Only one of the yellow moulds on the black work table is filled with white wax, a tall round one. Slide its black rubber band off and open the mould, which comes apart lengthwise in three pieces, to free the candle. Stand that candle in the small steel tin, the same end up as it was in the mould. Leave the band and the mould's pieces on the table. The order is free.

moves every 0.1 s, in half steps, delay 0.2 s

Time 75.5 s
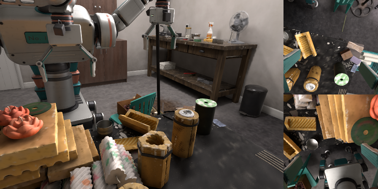C522 R436546394500600500411500454144e357481365 L521527462500600500589500546144e509453545

hold
L503504490500502500500
L507510475500504500495
L516522447500508500500
L523532420500512500497
L529540399500516500500
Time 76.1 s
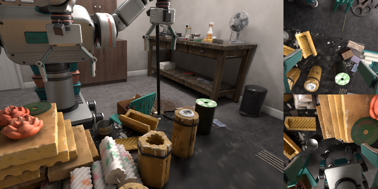C522 R436545394500600500411500454144e357481365 L522529459500600500590500544139e511453542

L533544387498518500496
L533546381498520500500e543516382
L536546377498520500497e547534384
L536546377498520500500e545544384
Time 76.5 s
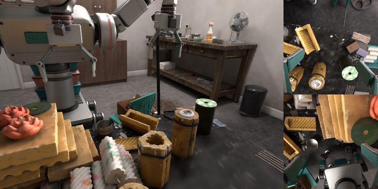C522 R436546394500600500411500454144e357481365 L527535442500600501593500536132e517453524

L536548377496520500496e542554390
L536548377496520500500e538562392
L533548379496520500497e538576394
L533550379496518498500e534586393
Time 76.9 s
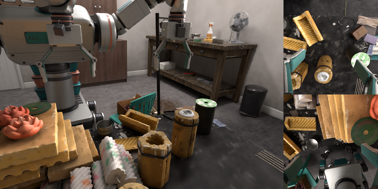C522 R436546394500600500411500454144e357481365 L532543422499600501597500525125e524461504

L535552379496518500497e526588390
L535550383496518498500e516590395
L533546387498518500500e505592396
L526540406498516500500e500582409
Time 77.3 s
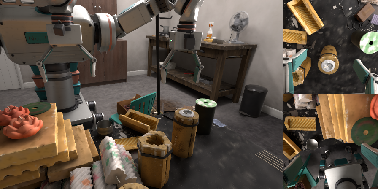C522 R436546394500600500411500454144e357481365 L538551403499600501599500514119e528474485

L522532426498512500500e496566431
L513522453
hold
L503504490
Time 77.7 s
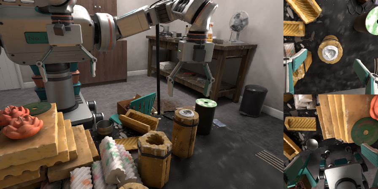C522 R436546394500600500411500454144e357481365 L541557390499600501600501507120e528486472

hold
hold
L500500500
L500504500500500498496
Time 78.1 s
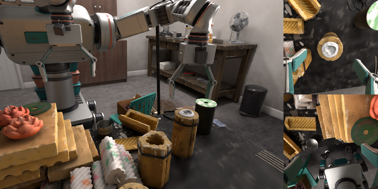C522 R436546394500600500411500454144e357481365 L542558388500600500600500506119e528487471

L500520502
L500540502500500500495
L502564502
L502578502
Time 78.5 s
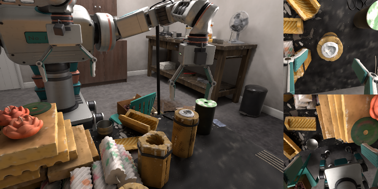C522 R436545394500600500411500454144e357481365 L542560388500600500600500506113e528487471

L502582502
L500580502500500500497e508540497
L500568500e508540501
L500556500e506532499
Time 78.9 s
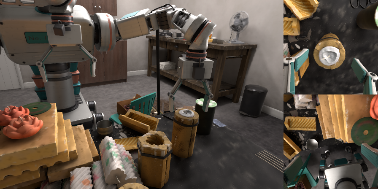C522 R436546394500600500411500454144e357481365 L542573389500600500600500507110e529493471

L500534498
L500516500
hold
hold
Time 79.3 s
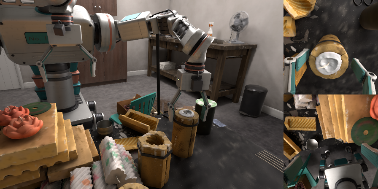C522 R436546394500600500411500454144e357482365 L542580389500600500600500507110e530497470

hold
L500502500500500500470
hold
hold
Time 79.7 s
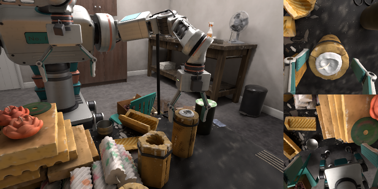C522 R436546394500600500411500454144e357482365 L542580389500600500600500507110e530497470

hold
hold
hold
L502502500500504498500
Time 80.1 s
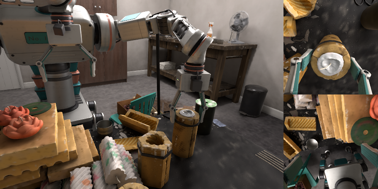C522 R436545394500600500411500454144e357482365 L542580389499600500600501506093e530497470

L502502500500522498500
L502502500500544500500
L502502500500574500500
L502502500500598500500
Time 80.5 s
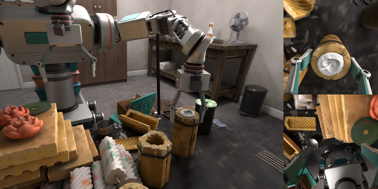C522 R436546394500600500411500454144e357482365 L542580389500600500600500497093e530497470

L500502500500618500500e505526507
L500502500500628500500
L500502500500634500500
L500502500500636500500e505530507
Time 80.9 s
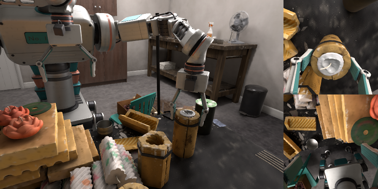C522 R436546394500600500411500454144e357481365 L542580389500600500581500441093e531501471

L502502500500636500500
L502502500500636500500e504514504
L500502500500636500500
L500502500500634500500e500498504
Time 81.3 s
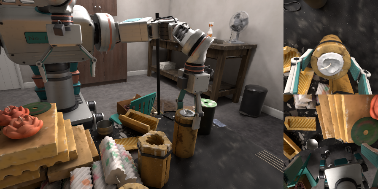C522 R436546394500600500411500454144e357481365 L542580389500600500508500400093e532505472

L500502500498630500500
L500502500500622500500e500498502
L500502500500606500500
L500502500500592500500
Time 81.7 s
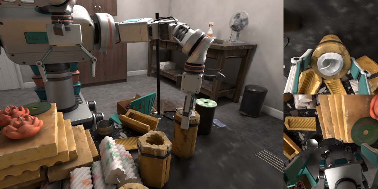C522 R436545394500600500411500454144e357481365 L542580389500600500447500415093e532505472

L500502500500572500500
L498502502500554500500
L494502503500532500500e501496506
L485500508500516500500
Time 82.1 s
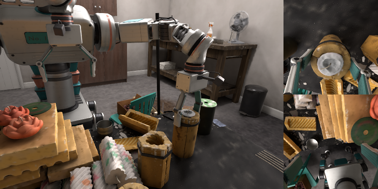C522 R436546394500600500411500454144e357481365 L542580389500600500415500447093e532506472

L476500513e504480517
L470500517e506482521
L472500517e504482517
L477502512
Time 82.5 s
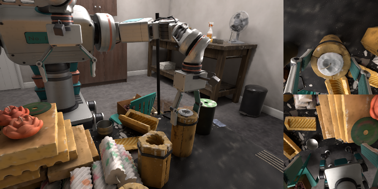C522 R436546394500600500411500454144e357481365 L539580390500600500411500454093e532504474

L485508506
L492516503
L496522502
L496526502
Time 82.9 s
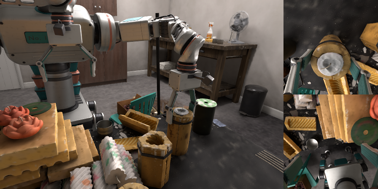C522 R436545394500600500411500454144e357481365 L536580392501600500411501454093e533502475

L498526502
L498510502
L498496502
L498486502
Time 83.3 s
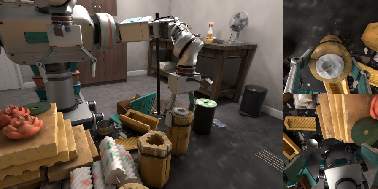C522 R436546394500600500411500454144e357481365 L536583392501600500411501454093e533503475

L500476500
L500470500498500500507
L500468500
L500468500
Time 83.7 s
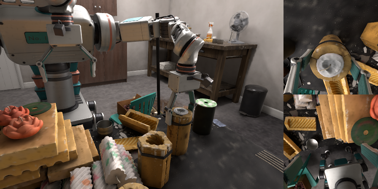C522 R436546394500600500411500454144e357481365 L536580392500600500411500454093e533502475

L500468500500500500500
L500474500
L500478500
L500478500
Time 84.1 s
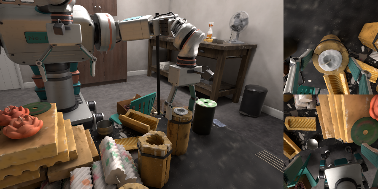C522 R436545394500600500411500454144e357481365 L536575392500600500411500454095e533499476

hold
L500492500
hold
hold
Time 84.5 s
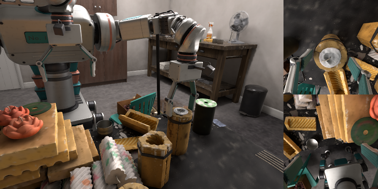C522 R436545394500600500411500454144e357481365 L536572392500600500411500454095e533498476

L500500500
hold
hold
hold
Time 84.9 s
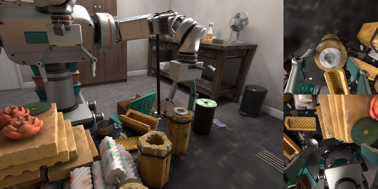C522 R436545394500600500411500454144e357481365 L536572392500600500411500454090e532498476

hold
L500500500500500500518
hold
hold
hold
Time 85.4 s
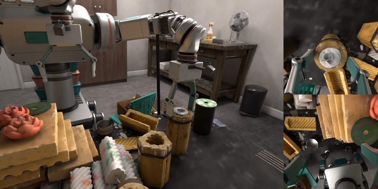C522 R436545394500600500411500454144e357481365 L536572392500600500411500454091e532498476

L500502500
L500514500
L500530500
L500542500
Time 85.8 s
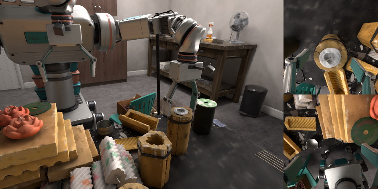C522 R436546394500600500411500454144e357481365 L536572392500600500411500454108e533498476

L498546498
L500532498
hold
L500506500
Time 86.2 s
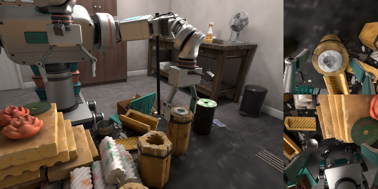C522 R436546394500600500411500454144e357481365 L536579392500600500411500454108e533501475

hold
L500502500500500500472
hold
hold
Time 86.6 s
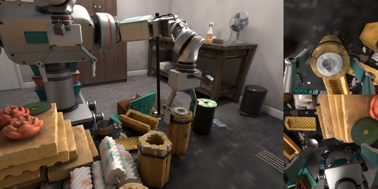C522 R436545394500600500411500454144e357481365 L536580392500600500411500454108e533501475

hold
hold
L498506500
L498512500
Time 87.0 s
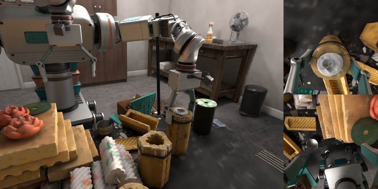C522 R436546394500600500411500454144e357481365 L536580392500600500411500454093e533501475

L498520500
L500526500
L500532500
L500538500
L500536500
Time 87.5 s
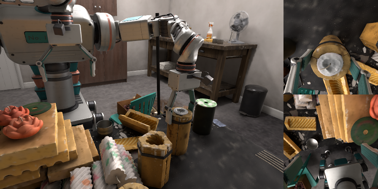C522 R436545395500600500411500454144e357481365 L536580392501600500411500454093e532501475

hold
hold
hold
hold
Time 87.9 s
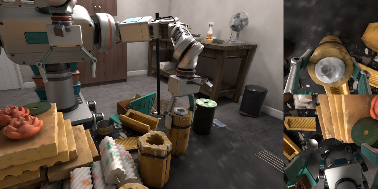C522 R436545394500600500411500454144e357481365 L536584392500600500411500454093e533503475

hold
hold
L498492500
L498484500
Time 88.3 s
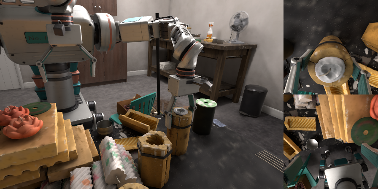C522 R436545394500600500411500454144e357481365 L536585392500600500411500454093e533503475

L498474500
L500466500
L500464500
L500464500
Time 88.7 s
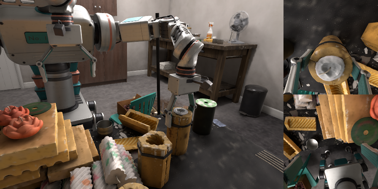C522 R436546394500600500411500454144e357481365 L536583392500600500411500454093e533502475

hold
L500490500
L500494500
hold
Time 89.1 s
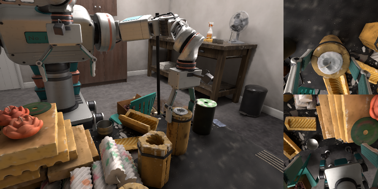C522 R436545394500600500411500454144e357481365 L536578392500600500411500454093e533500475

hold
L500494500
L500492500500500500507
L500484500
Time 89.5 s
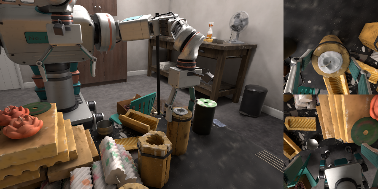C522 R436545394500600500411500454144e357481365 L536578392500600500411500454093e532500475

L500480500e502502504
L500476500e500498502
L500476502e500496502
L500476500e498490500
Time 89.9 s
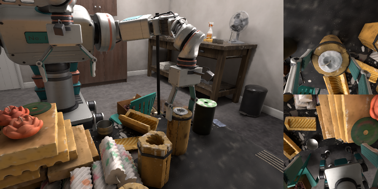C522 R436545394500600500411500454144e357481365 L536576392500600500411500454093e533499476

L498478500e498490500
Le500494500
L498488500
hold
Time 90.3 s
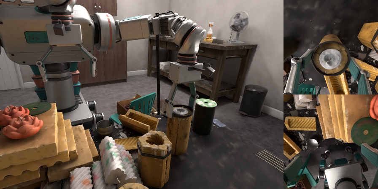C522 R436546394500600500411500454144e357481365 L536573392500600500411500454092e532498476

hold
hold
L502508502
L502508500
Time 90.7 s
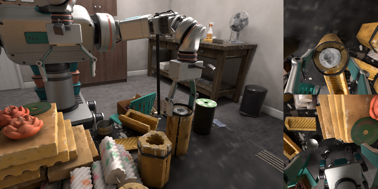C522 R436545394500600500411500454144e357481365 L536571392500600500411500454090e532498476

hold
hold
R500500500 L500500500
hold
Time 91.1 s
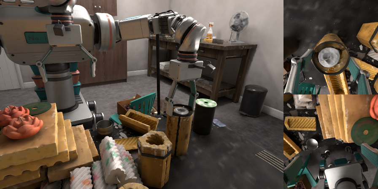C522 R436546394500600500411500454144e357482365 L536571392500600500411500454092e532498476

hold
hold
hold
L500488500500500500509
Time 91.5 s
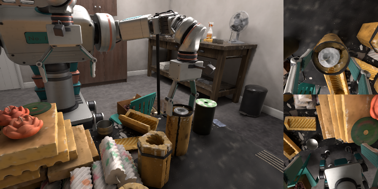C522 R436546394500600500411500454144e357482365 L536571392500600500411500454093e532498476

L500476500500500500507
L500464500
R500500500 L500460500500500500507
L500462500
L500468500
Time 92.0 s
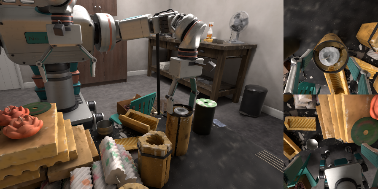C522 R436546394500600500411500454144e357481365 L536568392500600500411500454090e532495476

L500478500
hold
hold
hold
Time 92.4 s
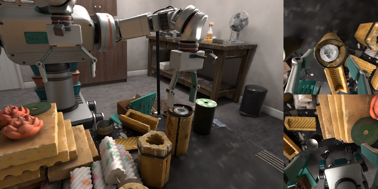C522 R436546394500600500411500454144e357482365 L536563392500600500411500454090e532493476

L500500500500472500482
L500500500500444500460
L500500500500408500500
L500500500500386500460
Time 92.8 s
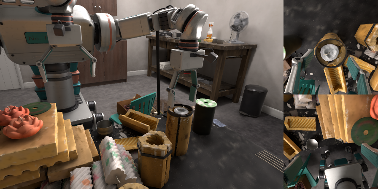C522 R436546394500600500411500454144e357482365 L536563392500600500417500444088e531492476

L500500500500372500460e490470497
L500500502500372500472
L495500506500396500500
L493500509500426500496
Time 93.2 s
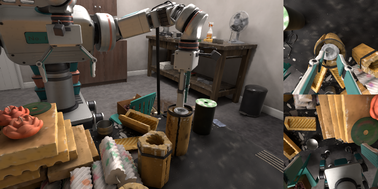C522 R436546394500600500411500454144e357482365 L536563392500600500470500405020e530487475

L488500515500448500500
L486502517500456500500
L486502519500456500500
L484502518500456500500
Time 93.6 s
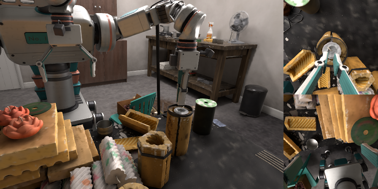C522 R436546394500600500411500454144e357482365 L534563394500600500507500400015e529484477

L484500520500456502500
L484500520500456502500
L486502521500456502500e502488518
L486502519500456500500e502490518
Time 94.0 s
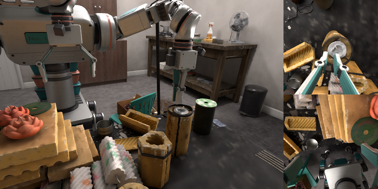C522 R436546394500600500411500454144e357482365 L532563397500600500532500405015e529481480

L486504519500456500500
L488506515500460500500
L491514513500470500500
L493524507
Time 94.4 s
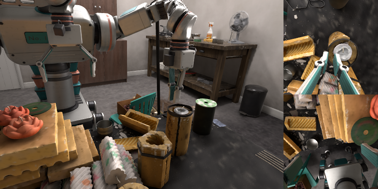C522 R436546394500600500411500454144e357481365 L530563400500600500554500416015e529479482

L495530506
L498530502
L500522500
L500512500
